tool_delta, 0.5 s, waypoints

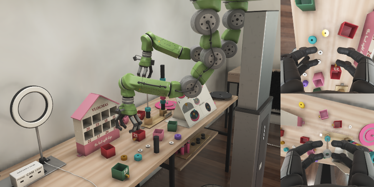R 10 365 1501, -13 99 6, 43 0 90, 19, tips 18 -17 131, 18 17 131, -18 18 131, -18 -18 131. L -87 543 1137, -6 99 -9, -82 0 58, 46, tips 18 31 131, 18 -31 130, -18 -31 131, -18 31 131. Base. Camera 674, -1 29 96, 100 4 0

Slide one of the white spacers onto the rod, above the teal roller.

R499500515500500500501i500501500m500492496r500509496 L500500500500500500499t500500499i500500500m500500499r500500500
